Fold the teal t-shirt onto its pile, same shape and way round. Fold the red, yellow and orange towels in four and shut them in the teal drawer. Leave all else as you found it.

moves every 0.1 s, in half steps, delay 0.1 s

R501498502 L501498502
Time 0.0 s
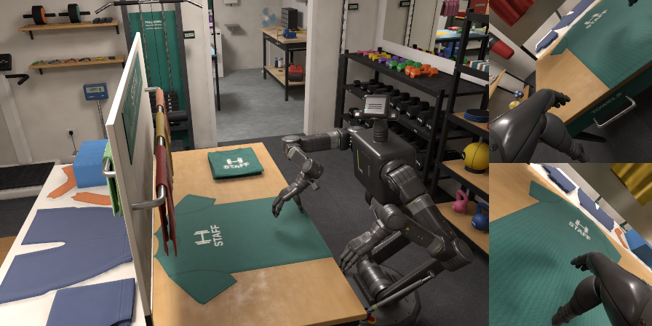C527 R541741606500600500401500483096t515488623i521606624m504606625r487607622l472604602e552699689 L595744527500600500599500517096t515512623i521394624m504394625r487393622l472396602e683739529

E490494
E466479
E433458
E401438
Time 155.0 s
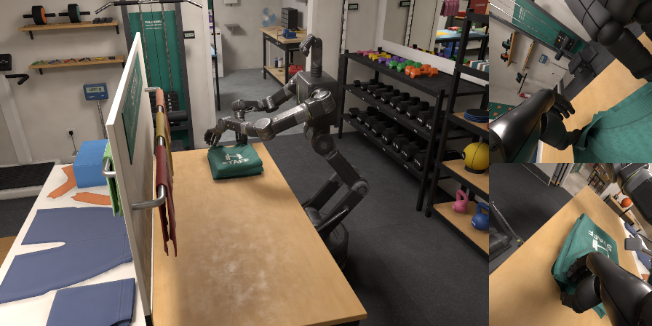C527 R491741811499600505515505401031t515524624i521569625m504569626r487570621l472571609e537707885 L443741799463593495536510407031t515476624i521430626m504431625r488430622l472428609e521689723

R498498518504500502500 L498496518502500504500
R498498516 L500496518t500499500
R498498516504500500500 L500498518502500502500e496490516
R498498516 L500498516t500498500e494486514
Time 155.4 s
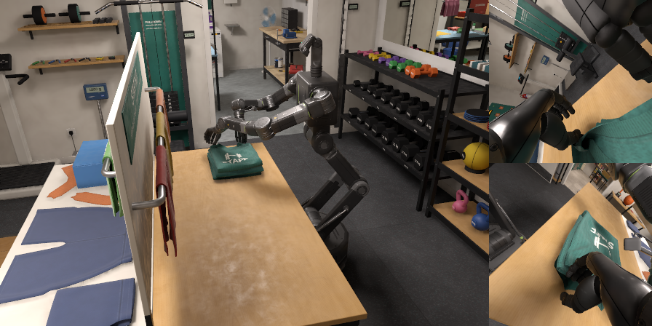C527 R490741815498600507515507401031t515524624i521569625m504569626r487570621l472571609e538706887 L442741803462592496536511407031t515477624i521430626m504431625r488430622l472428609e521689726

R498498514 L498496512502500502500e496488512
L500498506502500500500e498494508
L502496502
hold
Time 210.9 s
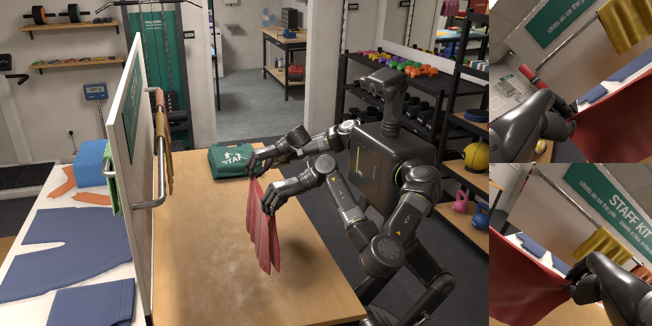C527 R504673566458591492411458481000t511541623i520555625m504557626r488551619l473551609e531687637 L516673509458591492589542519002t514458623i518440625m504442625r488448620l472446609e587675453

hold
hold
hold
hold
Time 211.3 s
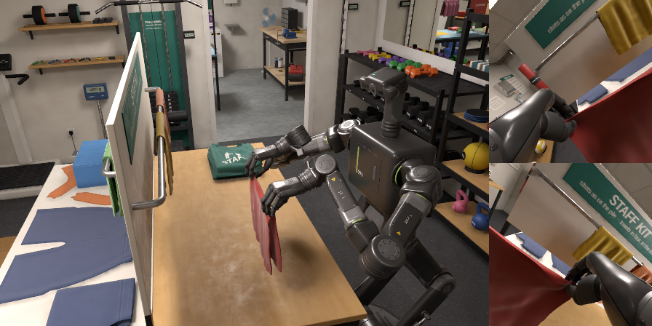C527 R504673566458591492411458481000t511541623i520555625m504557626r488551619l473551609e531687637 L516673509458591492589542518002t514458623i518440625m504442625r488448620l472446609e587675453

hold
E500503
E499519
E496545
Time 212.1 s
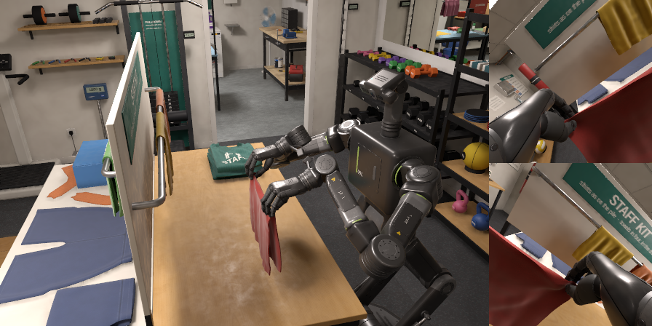C527 R504673566458591492411458481000t511541623i520555625m504557626r488551619l473551609e531687637 L516674509458591492589542519002t514458623i518440625m504442625r488448620l472446609e587675453

hold
hold
hold
hold
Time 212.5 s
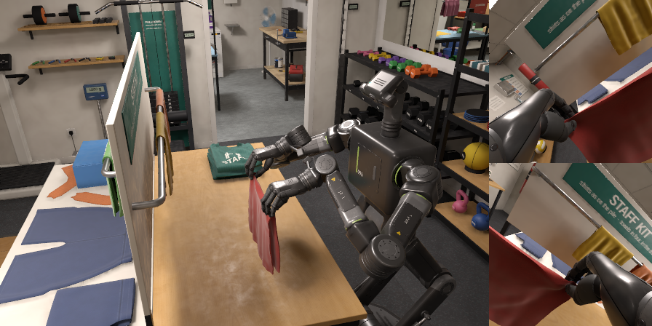C527 R504673566458591492411458481000t511541623i520555625m504557626r488551619l473551609e531687637 L516673509458591492589542519002t514458623i518440625m504442625r488448620l472446609e587675453

hold
hold
hold
hold
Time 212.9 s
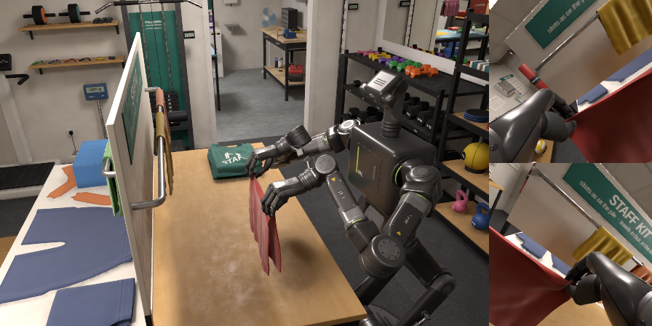C527 R504673566458591492411458481000t511541623i520555625m504557626r488551619l473551609e531687637 L516673509458591492589542519002t514458623i518440625m504442625r488448620l472446609e587675453

hold
hold
hold
B500496500
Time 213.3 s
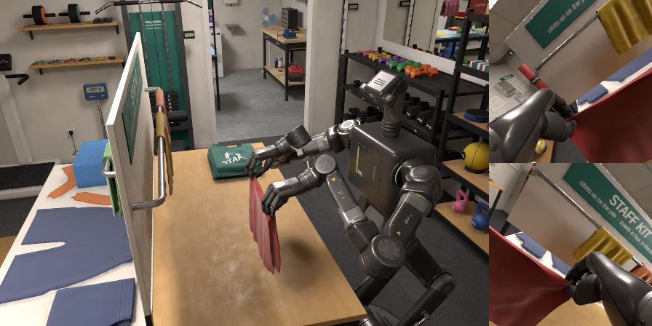C527 R504673566458591492411458481000t511541623i520555625m504557626r488551619l473551609e531687637 L516673509458591492589542519002t514458623i518440625m504442625r488448620l472446609e587675453

B499489499
B499480498
R499498510498500499500 B498471496
B498462495
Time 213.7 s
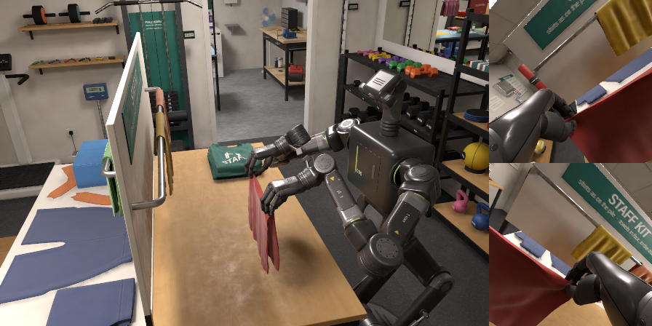C527 R503673570458591492411458481000t511541623i520555625m504557626r488551619l473551609e530687641 L515674513458591492589542518002t514458623i518440625m504442625r488448620l472446609e586675458

L500496508 B497455495
B497449495
B496444494
B496440493
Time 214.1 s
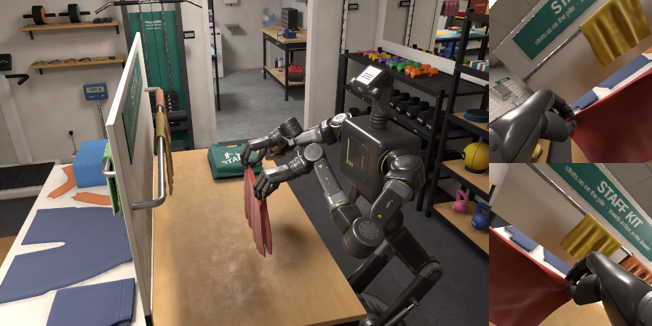C527 R498674592458591492411458483000t511541623i520555625m504557626r488551619l473551609e527687662 L509673534458591493589542517002t514458623i518440625m504442625r488448620l472446609e580675477

B496438493
B496437493
B496436493
B496438493
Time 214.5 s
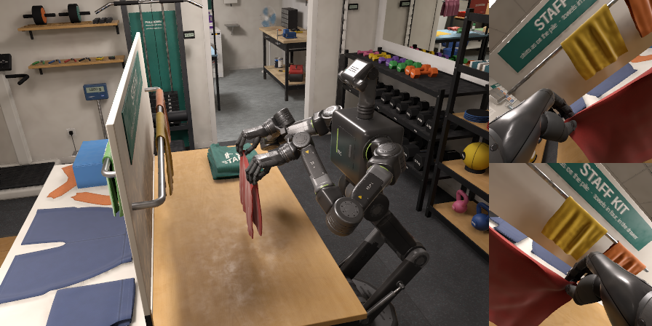C527 R493673621458591493411458485000t511541623i520555625m504557626r488551619l473551609e523687690 L503673563458591494589542515002t514458623i518440625m504442625r488448620l472446609e572675505

B496442494
B497445494
B497450495
B497457495
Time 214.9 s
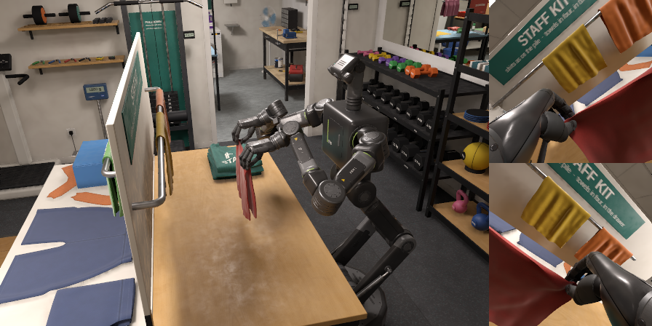C527 R489673650458591494410458487000t511541623i520555625m504557626r488551619l473551609e520687718 L497673592458591494590542513002t514458623i518440625m504442625r488448620l472446609e565675531

B497464496
B498473497
B499481498
B500491499
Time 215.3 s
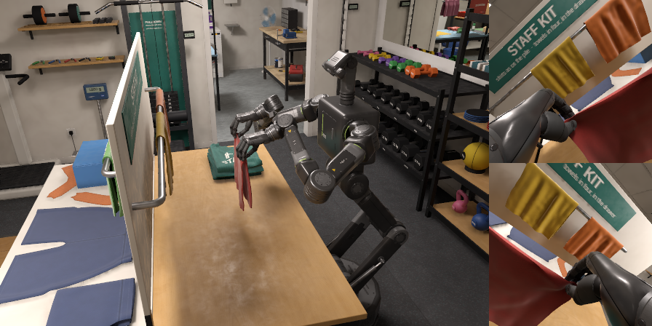C527 R486674668458591494410458488000t511541623i520555625m504557626r488551619l473551609e518687735 L494673610458591494590542512002t514458623i518440625m504442625r488448620l472446609e562675548

hold
hold
hold
hold
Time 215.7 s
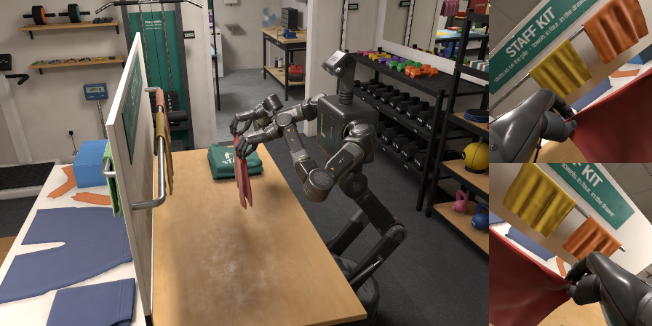C527 R486673669458591495410458488000t511541623i520555625m504557626r488551619l473551609e518687737 L493674611458591495590542512002t514458623i518440625m504442625r488448620l472446609e561676550

R503498507
hold
hold
hold
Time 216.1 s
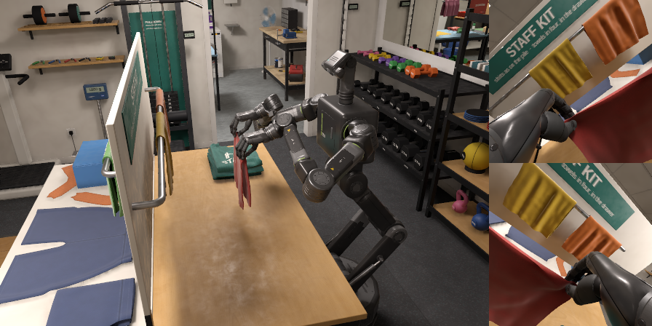C527 R486673670458591494410458488000t511541623i520555625m504557626r488551619l473551609e518687738 L493673612458591495590542512002t514458623i518440625m504442625r488448620l472446609e561675550

hold
hold
hold
hold
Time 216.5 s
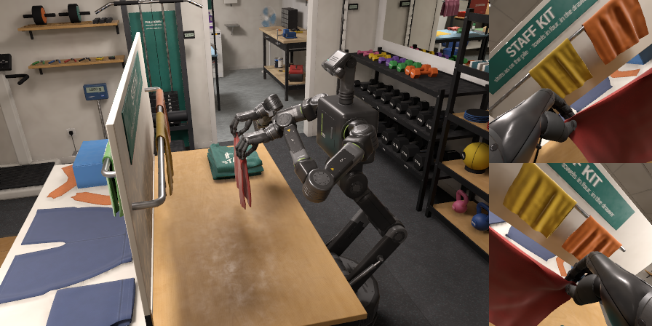C527 R486673669458591495410458488000t511541623i520555625m504557626r488551619l473551609e518687738 L493673611458591495590542512002t514458623i518440625m504442625r488448620l472446609e561675550

hold
hold
hold
hold
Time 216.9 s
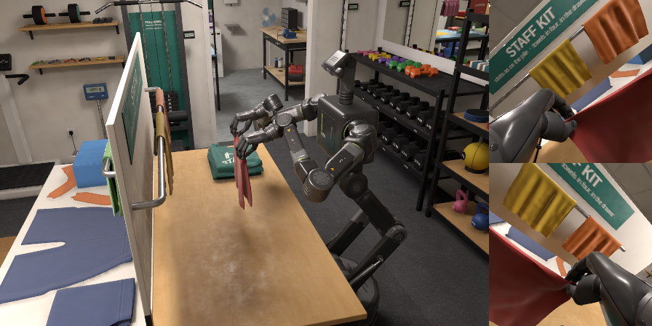C527 R486673670458591495410458488000t511541623i520555625m504557626r488551619l473551609e518687738 L493673611458591495590542512002t514458623i518440625m504442625r488448620l472446609e561675550

hold
hold
hold
hold
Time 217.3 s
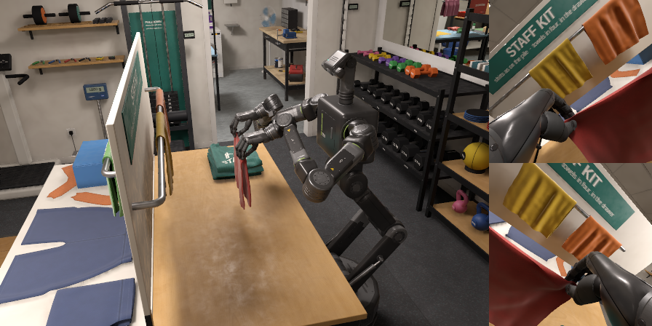C527 R486673670458591495410458488000t511541623i520555625m504557626r488551619l473551609e518687738 L493673611458591495590542512002t514458623i518440625m504442625r488448620l472446609e561675550

hold
hold
hold
hold
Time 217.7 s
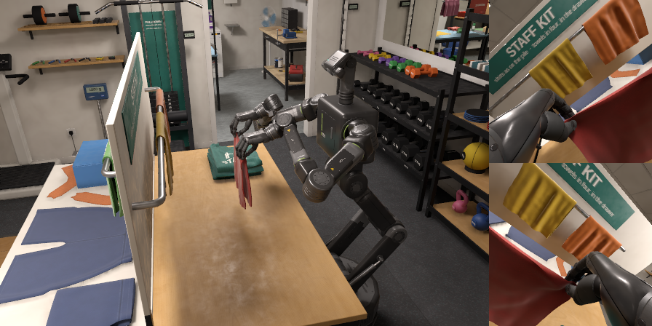C527 R486673669458591495410458488000t511541623i520555625m504557626r488551619l473551609e518687738 L493673611458591495590542512002t514458623i518440625m504442625r488448620l472446609e561675550

hold
hold
hold
hold
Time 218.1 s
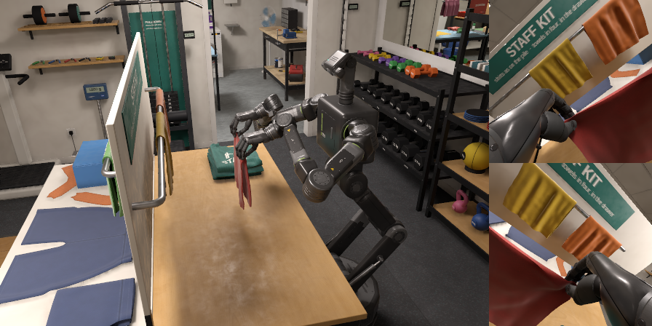C527 R486673669458591495410458488000t511541623i520555625m504557626r488551619l473551609e518687738 L493673611458591495590542512002t514458623i518440625m504442625r488448620l472446609e561675550

R504498501 L504498501
R512502502500498498500 L514502503500500498500
R520508504501496496500 L523506505501500496500
R523510507501496496500 L529510506501500496500
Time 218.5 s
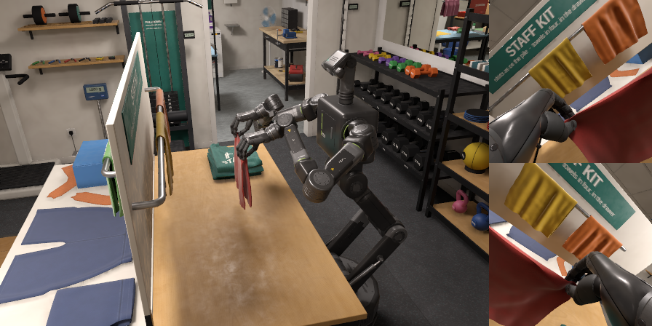C527 R487674670459591494410459487000t511541623i520555625m504557626r488551619l473551609e518687738 L495674612459591495590542512002t514458623i518440625m504442625r488448620l472446609e561676550

R525512507501496496500 L529510506499502496500t505471485
R525512507501494494500e505502513 L529512506499502494500
R523514505501494494500e505496517 L527512506501500494500
R523514505502494492500e502494519 L529512506501500494500
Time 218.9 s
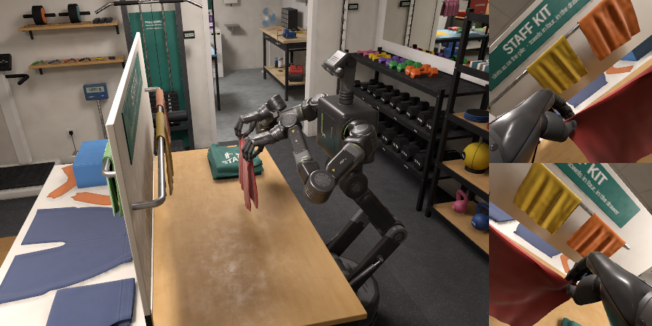C527 R492677671462592494409462483000t511541623i520555625m504557626r488551619l473551609e520689739 L501677613462592496592538511002t514458623i518440625m504442625r488448620l472446609e562677550

R523516505502494492500e504496519 L529512506499500494500
R521514506501494494500e504496519 L527514506499502494500
R520516504501494494500e506496522 L525516505501502494500
R518518504502492492500e506494522 L524518503502500492500
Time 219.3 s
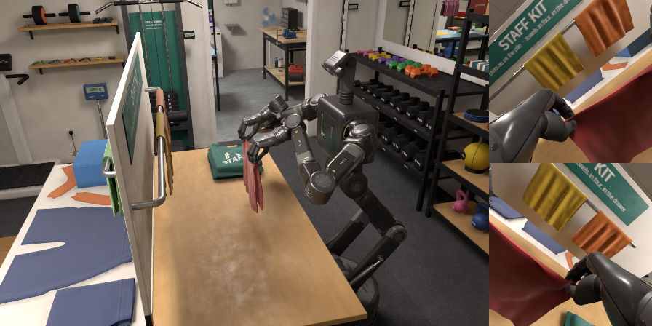C527 R496681672467594493408466479000t511541623i520555625m504557625r488551619l473551609e520688743 L506680614466594496593535511002t514458623i518440625m504442625r488448620l472446609e562678550

R516518503502492492500e508494522 L522516503502500492500
R513518505502492492500e508494522 L520518504500502492500i502521492
R511518504502492490500e508494522 L516516503500502492500
R508520502502492490500e508494522 L512520502500502492500
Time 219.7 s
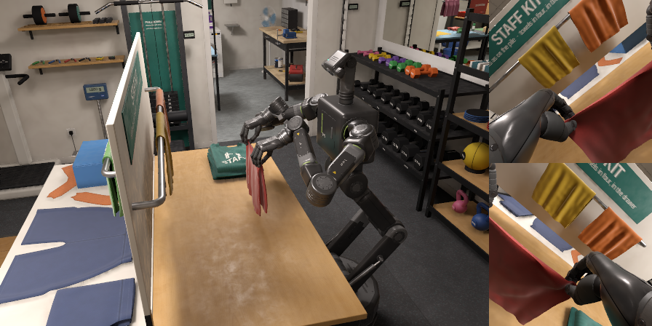C527 R499685672473596493408472474000t511541623i520555625m504557625r488551619l473551609e522687748 L511684615471596497595529510002t514458623i518440626m504442625r488448620l472446609e564679549

R502522500502494492500e508494520 L508520502502500492500i502521491
R496522499501498496500e507500516 L502522500501500494500t505470484
R492522498501500496500 L496522499501500496500m500510496
R486522497501502496500 L490522498501498496500i495520492
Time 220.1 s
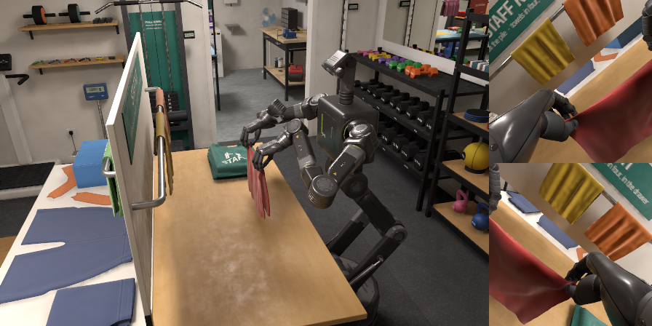C527 R499690672478597493407476471000t511541623i520555625m504557625r488551619l473551609e523686752 L512689615476597498596524510002t517459623i526442626m505442625r488448620l472446609e565681549

R480522496 L484522497
R473524494500502498500 L477522495500498498500l500501500
R468524495500502498500 L473524494500498498500t503469484i495521491
R465524493500504498500 L467526493501498496500
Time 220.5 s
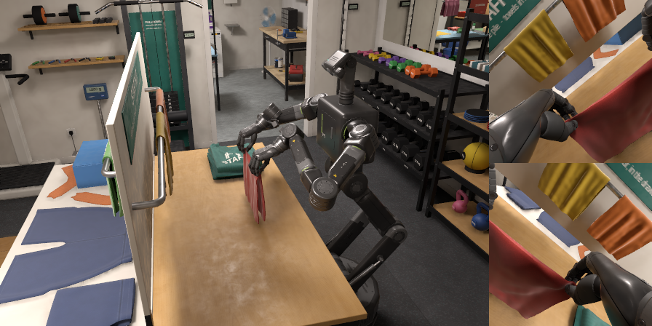C527 R494696671480598494406479472000t511541623i520555625m504557625r488551619l473551609e525688753 L507694614478598498597522512002t516459623i523442626m504443625r488448620l472446609e566684549

R463524492500504498500 L463526492501498496500
R463524492500502498500 L461524490498498498500
R461524492500502498500 L461526492500496498500
R463526492500502498500 L463526492500496498500
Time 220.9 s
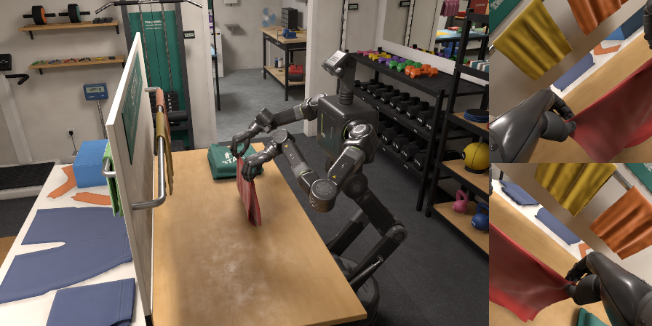C527 R486701670482598495405481473000t511541623i520555625m504557625r488551619l473551609e525690751 L499700612481598497597519513002t512459623i516441626m504443625r488448620l472447609e566686550

R467526493500502498500 L463526492500498498500e497504505
R470526496500502498500 L467526491500498498500e497502504
R470526496 L469526492
R471528494500502500500e504518489 L471528494500498500500
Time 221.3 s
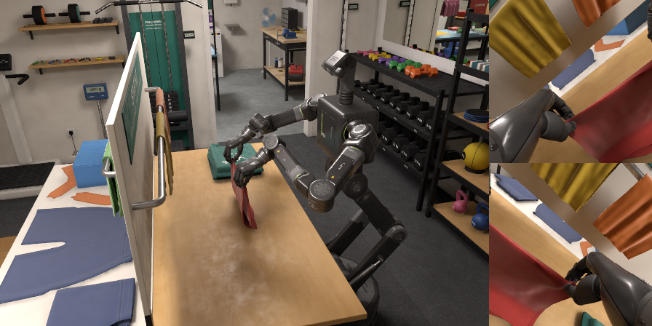C527 R479708668484599495405483475000t511541623i520555625m504557625r488551619l473551609e525692749 L492707611483599497597517515002t513459623i516441626m504443625r488448620l472447609e565687552

R471526494 L471528494500498502500
R473526494500502502500 L471528494500498502500
R473528494500502502500 L473528494500498500500
R473528494 L473528494500498500500
